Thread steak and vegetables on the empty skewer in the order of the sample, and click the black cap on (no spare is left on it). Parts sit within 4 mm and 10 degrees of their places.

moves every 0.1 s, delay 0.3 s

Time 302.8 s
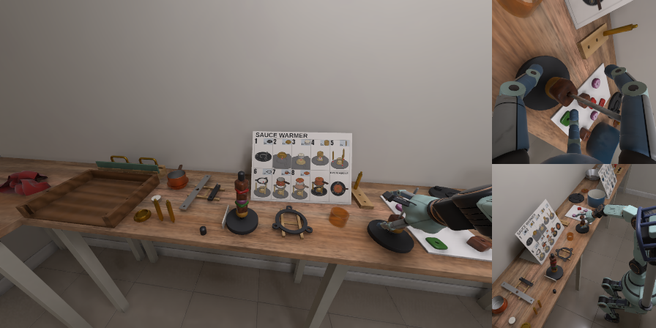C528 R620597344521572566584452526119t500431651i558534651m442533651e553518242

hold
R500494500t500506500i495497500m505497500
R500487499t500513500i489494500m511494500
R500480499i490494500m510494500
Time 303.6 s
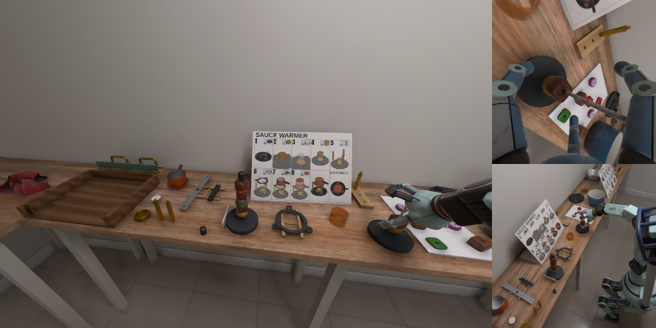C528 R620592344521572566584453526126t500429647i561536647m439536647e552518241

R501453499t500507500i490494500m510494500
R508463495t500508500i490494500m510494500
R517479491t500508500i490494499m510494499
R524505487499499502500t500508500i490494495m510494495
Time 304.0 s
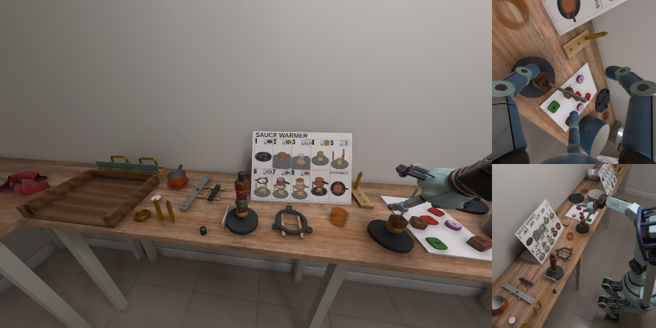C528 R620574344521572566584452526104t500436647i550529647m450529647e549517238

R527528484498498504500t500509500i490494491m510494491
R528538484498497505500t500509500i495497494m505497494
R527540485498496506500t500511495i496498495m504498495
R526540485497496507500t500512490
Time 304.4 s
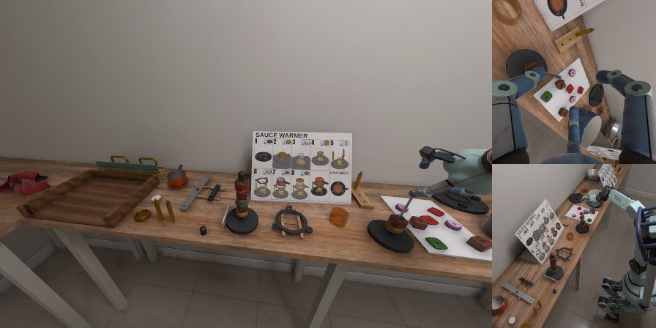C528 R626566340519573566585454527078t500446647i538522645m462522645e550517239

R525539486497497507500t500506497i496498497m504498497
R522535488497497505500t500501503i496498498m504498498
R519531489498498503500t500501500i501500500m499500500
R514525492499499502500t500503497i500500499m500500499
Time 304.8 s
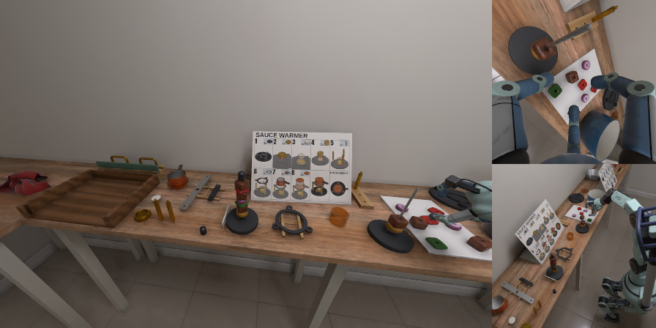C528 R638583333509577564587463533058t500460642i531518638m469518638e560519246

R511520493i499499500m501499500
R508514495t500501496i501501501m499501501
R505509497t500500498i502501501m498501501
R502505499t500500498
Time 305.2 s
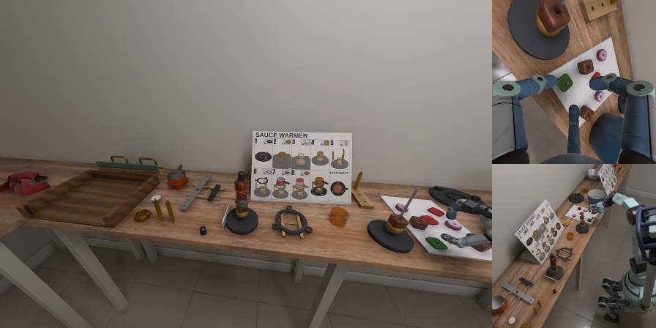C528 R646597328502579562588469537053t500463641i529517636m471517636e570522251

hold
hold
hold
R501502504
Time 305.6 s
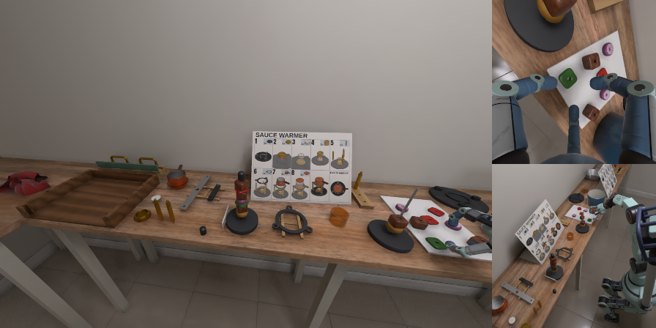C528 R648601327502579562588469537054t500464637i530517637m470517637e573523252

R501506509
R502511514
R502514518
R503515518500501500500
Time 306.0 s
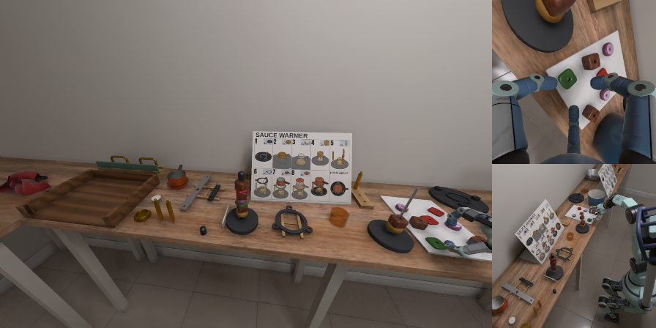C528 R649602328502579562588469537054t500465637i531517637m469517637e573524252

R502516515
R502515509
R501514505
R500511502
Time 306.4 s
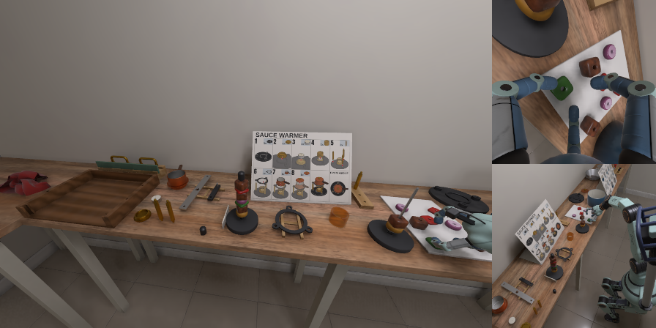C528 R650608335502579561588470536054t500465637i531517637m469517637e577526256

R500508500t500502498i497499496m503499496
R500505500t500503498i499500500m501500500
R500503500t500503498i497499499m503498499
R500502500t500503497i496498498m504498498
